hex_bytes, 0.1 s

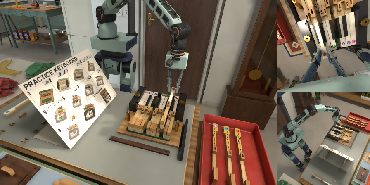R 176 459 766, 1 100 0, -95 1 32, 21. Base. Camera 579, 0 54 84, 100 0 0

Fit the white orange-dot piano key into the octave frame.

81C80E8378027F77E4EEC800800800
